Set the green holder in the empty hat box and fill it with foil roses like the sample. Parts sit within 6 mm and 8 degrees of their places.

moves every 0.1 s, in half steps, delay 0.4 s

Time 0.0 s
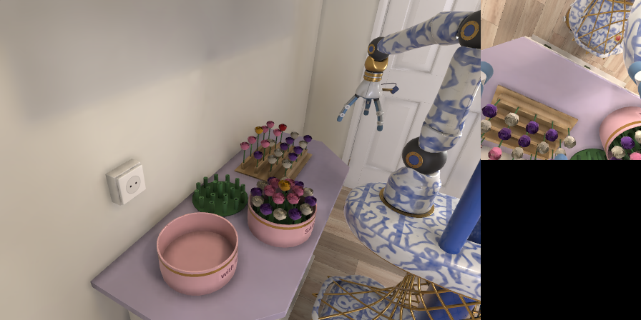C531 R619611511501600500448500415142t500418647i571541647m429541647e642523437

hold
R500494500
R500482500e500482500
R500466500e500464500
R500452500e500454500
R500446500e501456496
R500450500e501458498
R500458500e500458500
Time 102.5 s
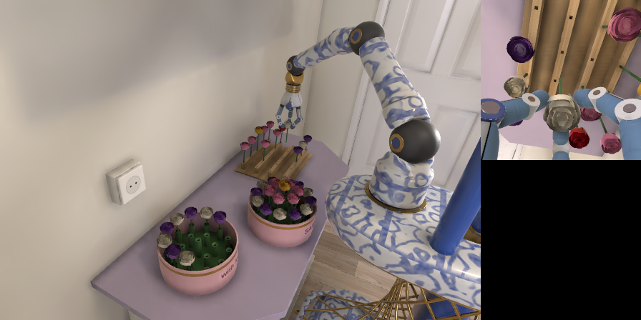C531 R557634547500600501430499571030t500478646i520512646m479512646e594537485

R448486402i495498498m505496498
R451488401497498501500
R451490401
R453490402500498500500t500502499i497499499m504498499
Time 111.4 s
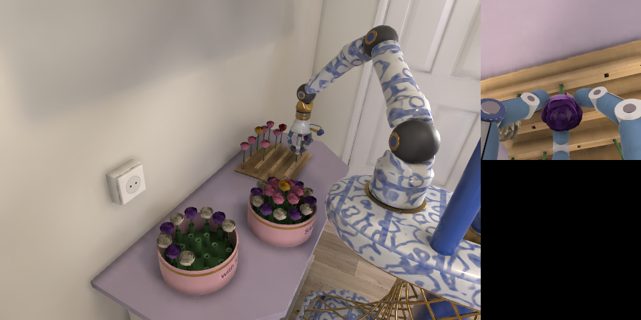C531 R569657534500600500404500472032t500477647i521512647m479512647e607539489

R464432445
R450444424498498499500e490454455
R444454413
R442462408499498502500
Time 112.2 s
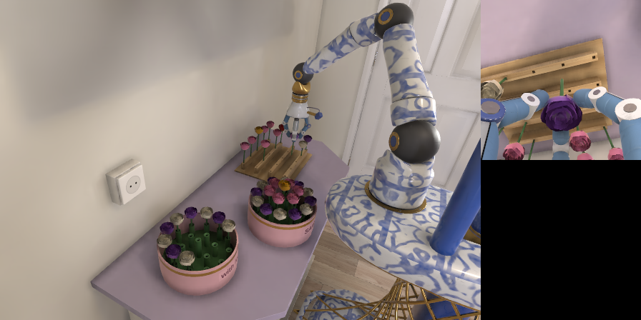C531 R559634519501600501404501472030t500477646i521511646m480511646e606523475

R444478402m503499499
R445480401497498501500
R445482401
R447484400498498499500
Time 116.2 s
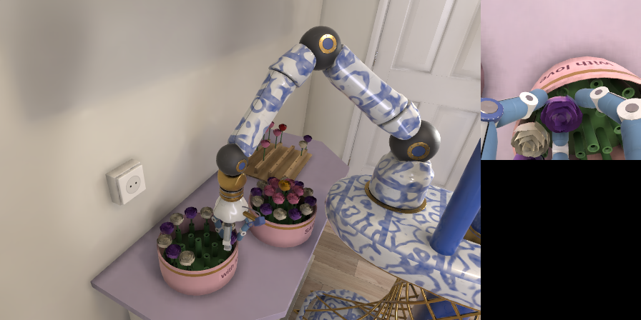C531 R498654401500600500407500464035t500475647i522513646m477512646e547535432

R516438524i501500500
R531438547m500501500e554456537
R547446572e564452545
R556458587498502499500
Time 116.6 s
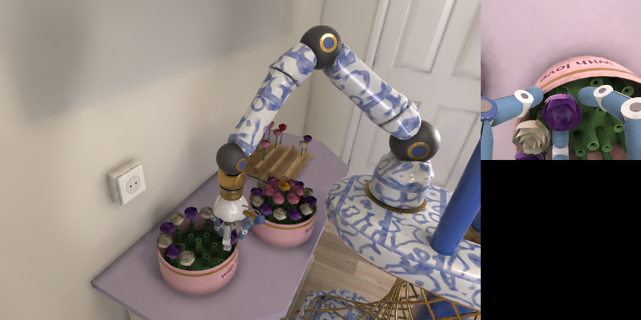C531 R498652401500600500407500464042t500470647i525515646m475514646e548534433

R560470593
R560478597501504498500
R560482599
R558486598501504498500
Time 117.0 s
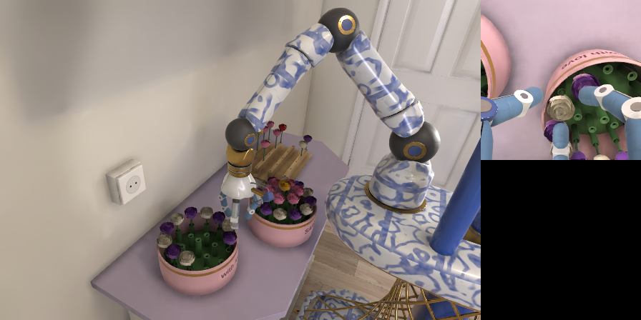C531 R504639410499600500407499464043t500470647i526515646m475515646e559524439

R557490600
R558492603501502498500
R556494602501502498500
R555494601
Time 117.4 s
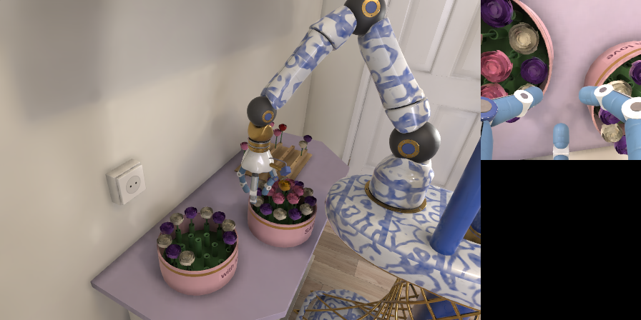C531 R517634430499600500406499466043t500470647i526515646m475515646e574516446

R555498601502504501500
R556498604e545500527
R556500604503502499500e541506531
R554502603501502498500
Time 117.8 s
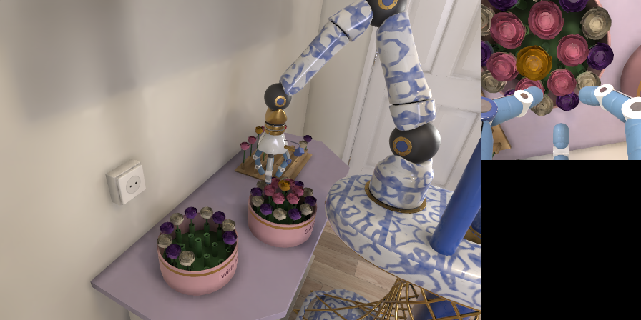C531 R530632451500600499405500468043t500470647i526515646m475515646e587512450

R549504603501504498500
R551506604503504499500
R551508604
R549508603502502501500
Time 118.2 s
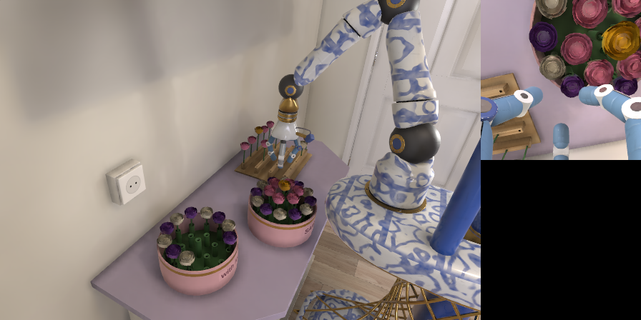C531 R542632472500600500405499470043t500470647i526515646m475515646e597512456

R549510605502504501500
R547514605
R545516604503502499500
R545518604501502498500
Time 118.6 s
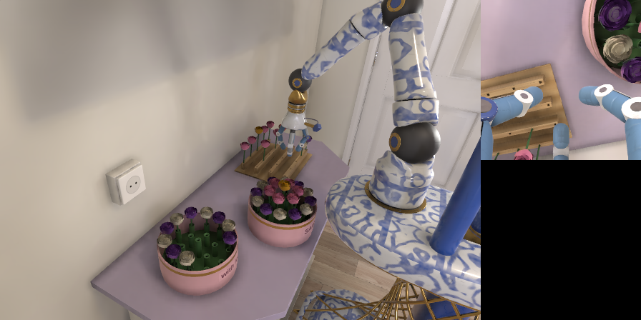C531 R553633494500600500404500472043t500470647i526515646m475515646e603515463

R542520605503504499500e524548553
R542526605
R541532602
R536540594502502501500
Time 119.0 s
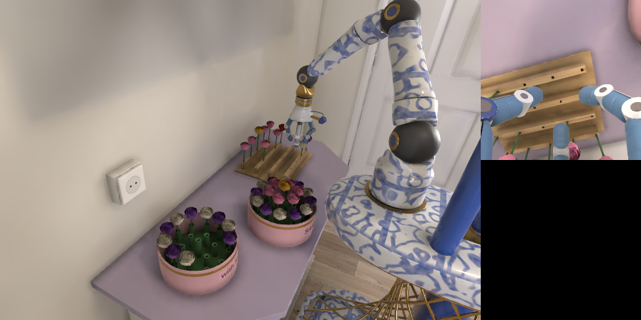C531 R563636516500600500404499474043t500470647i526515646m475515646e609522473

R526544570
R515544543
R505526519503500499500
R500508506
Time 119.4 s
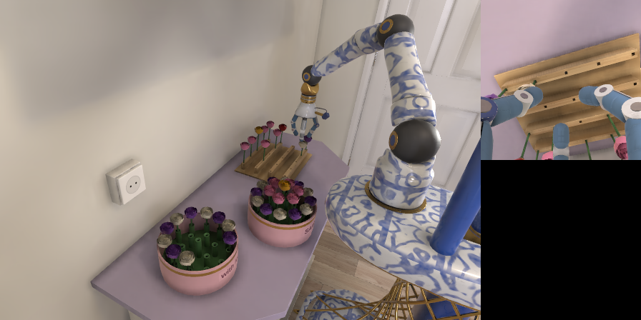C531 R572640535500600500403500475043t500470647i526515646m475515646e613533485

hold
hold
hold
hold
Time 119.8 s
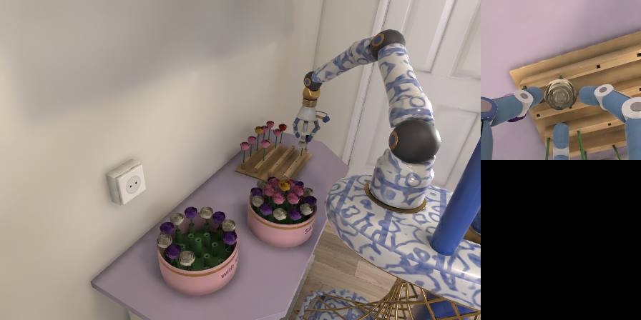C531 R577649548500600500403500476043t500470647i526515646m475515646e614543492

R498500499
hold
R498500499
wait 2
R501516498
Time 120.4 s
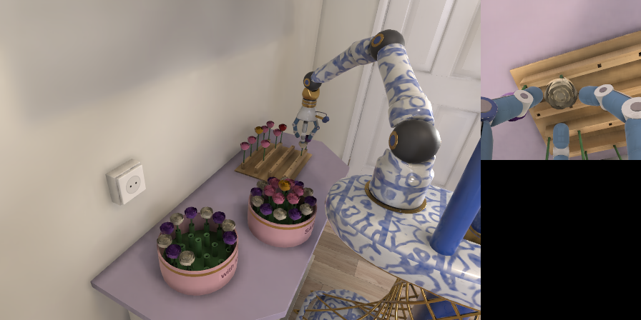C531 R577649548500600500403500476043t500470647i526515646m475515646e613543492

R501530498
R503536499
R501530498t500503500i498499500m501499500
R500522500t500505500i496498500m503498500
R500512500t500505500
Rt500505500i496498500m503498500
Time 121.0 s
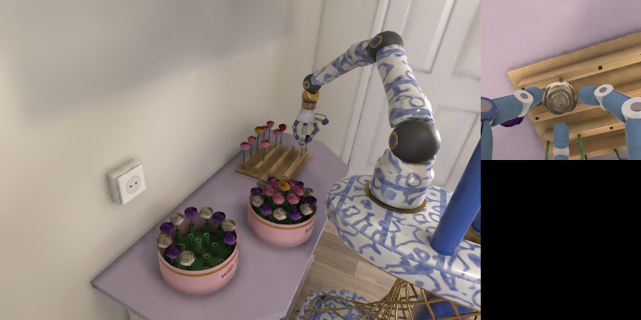C531 R576653548500600500403500476043t500470647i526515646m475515646e613544492

Rt500505500i496498500m503498500
Rm503498500
Rt500501500i499500500m500499500
R500496500t500503498i496497498m504497498
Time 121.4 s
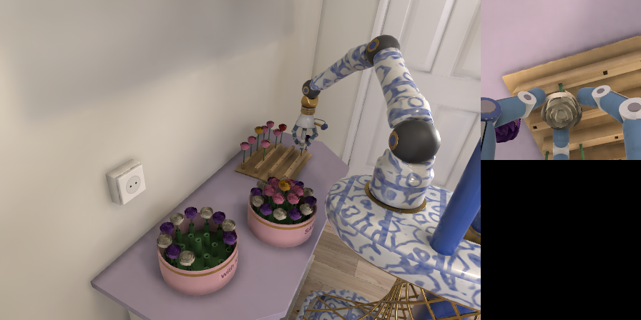C531 R577658548500600500403500476037t500474647i523513646m477514646e612547494

R500484500t500504498i495497498m505497498
R500466500t500505498i494496498m506497498
R499444497
R497430492
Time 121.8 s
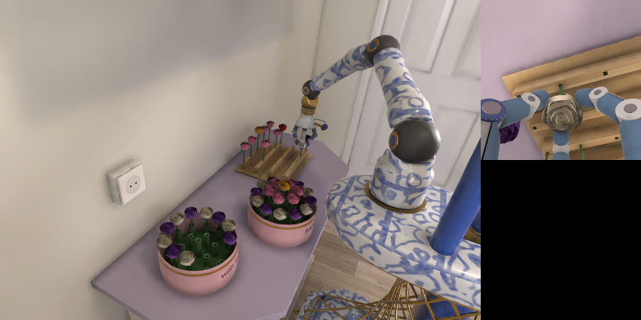C531 R577658548500600500403500476033t500477647i521513647m478513647e612547494

R481432471
R463444447
R450454426
R443460417498498499500e484454459
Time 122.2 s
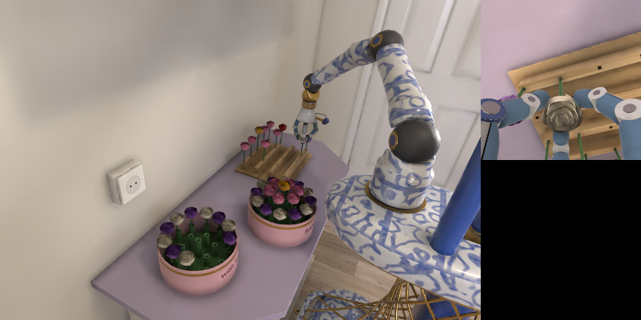C531 R576649548500600501403500476031t500478646i520512646m479512646e613543492

R442466413
R442470408497498501500
R443472406
R444474407
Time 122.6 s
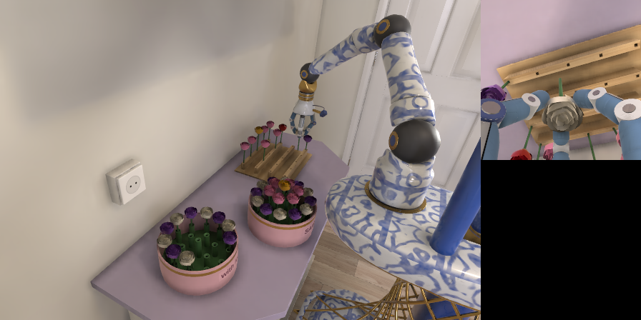C531 R568638536500600501403500476030t500478646i520512646m479512646e611532484

R444478407498498499500
R443478406
R443478404
R447480406497498501500
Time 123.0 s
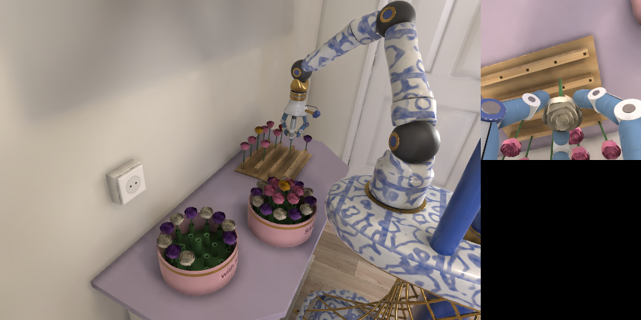C531 R556631517500600501403500475030t500478646i520511646m479512646e606523474

R448482404e478484468
R448484404498498499500e478486470
R448484404e476488469
R448484402
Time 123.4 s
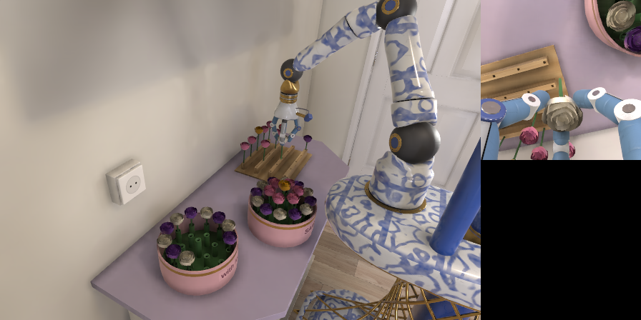C531 R544627497500600501403500474030t500478646i520511646m479512646e600516465

R448486402499498502500
R449488400
R451488401498498499500
R451490401498498499500
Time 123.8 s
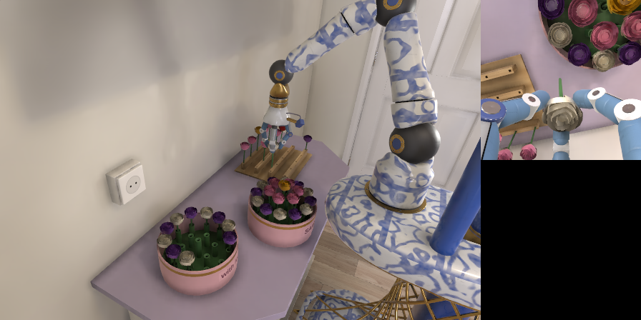C531 R533624477500600501404501473030t500478646i520511646m480512646e595513457

R454492400
R454492400497498501500
R454494398m504496499
R454496398e454516486
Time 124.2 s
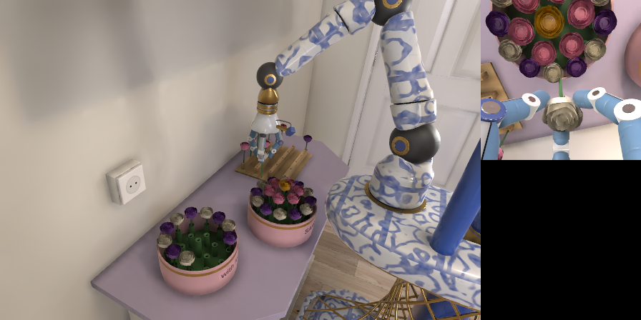C531 R522621456501600501404501472029t500478646i520511646m480512646e589512450

R456498399500498500500
R458502399
R457506397
R459508398497498501500
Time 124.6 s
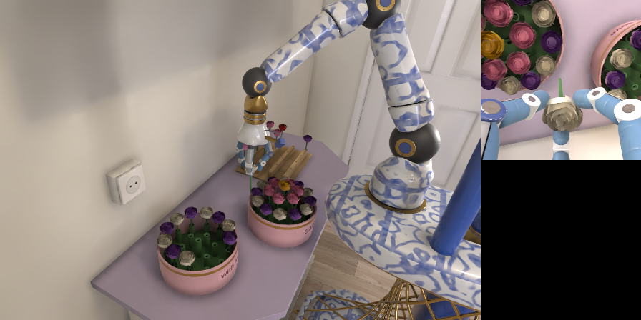C531 R512620435500600500404500471029t500478646i520511646m479512646e580513445

R461514398
R462522401499498502500
R466538413
R474550430
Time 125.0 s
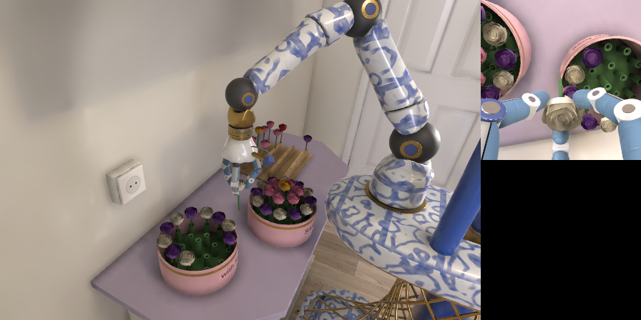C531 R502620413501600501405501470029t500478646i519511646m479511646e569517440

R486554460
R495550485e473528498
R500532500e485516505
Ri496496498m504497498
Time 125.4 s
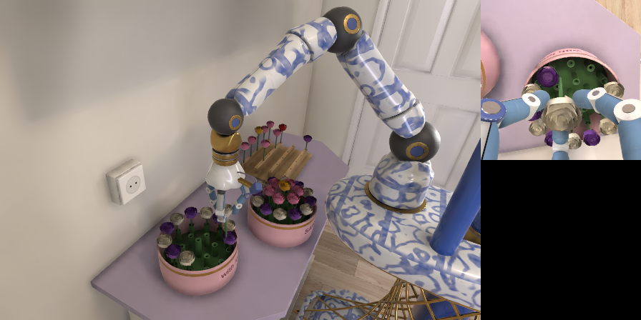C531 R495625395500600500405500469029t500478646i520511646m479511646e556525432

hold
hold
hold
hold
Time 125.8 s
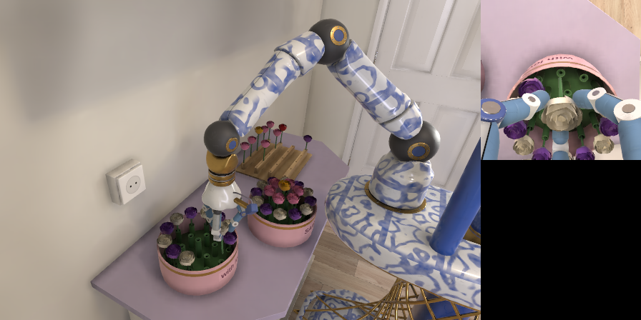C531 R493635390500600500405500469029t500478646i520511646m479511646e550531429

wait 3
R500520500
R498542499
R498552499
R498552499
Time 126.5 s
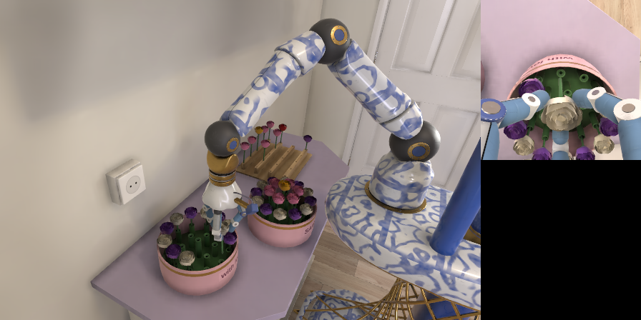C531 R493635390500600500405500469029t500478646i520511646m480511646e550530430

R504556500
R504554500500500500500t500503499i497497498m503498498
R504538501t500501500i499499500m501499500
R502520501t500499500i501500500m499500500
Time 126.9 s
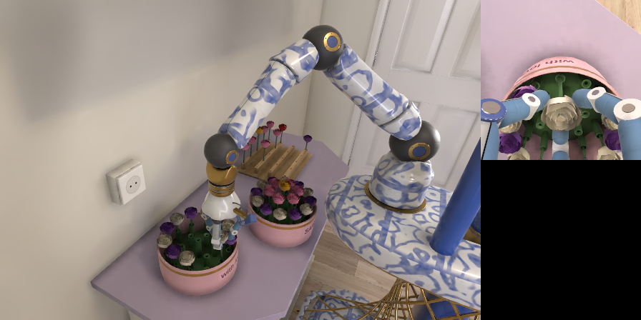C531 R493642390500600500405500469029t500478646i520511646m480511646e547534429

Rt500499500i501501500m499501500
Rt500498500i502501500m498501500
Rt500497500i502502500m498502500
Rt500494500i504503500m495503500
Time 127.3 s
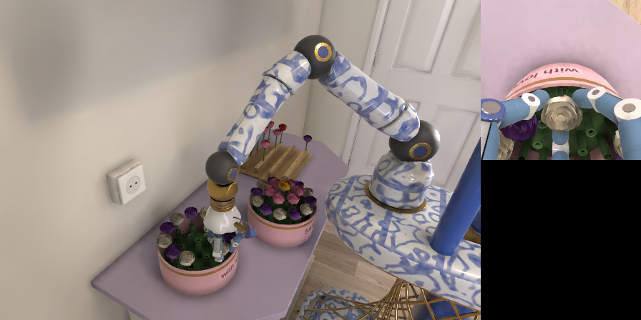C531 R493653390500600500405500469030t500478647i520511646m479511646e543539428

Rm496502500
R500496500i503502500
R500476500m499501500
R502454505t500499500
R515442527
